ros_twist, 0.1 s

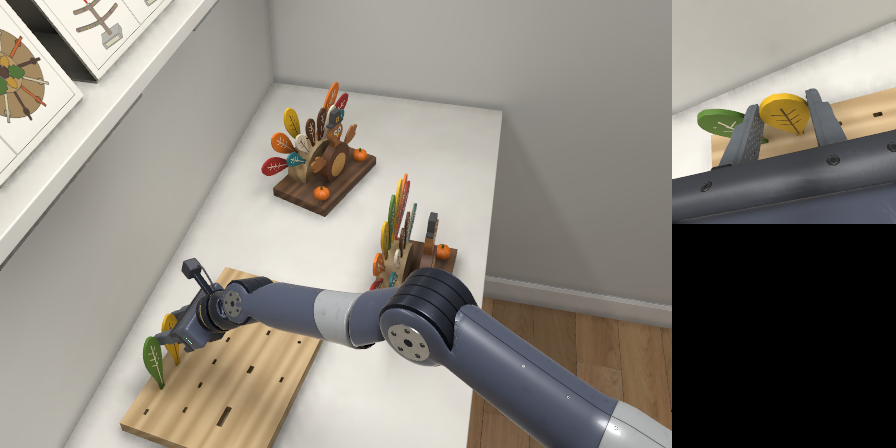R 836 -270 134, 76 -12 -64, -15 -99 0, 43. Base. Camera 382 425 1096, 16 -72 -68, -98 -21 0

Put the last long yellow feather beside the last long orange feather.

twist: {linear: {x: 0.012, y: -0.003, z: 0.099}, angular: {x: 0.07, y: 0.12, z: 0.00}}
gripper: {position: 0.032}
cmd_vel: {linear: {x: 0.000, y: 0.000}, angular: {z: 0.00}}
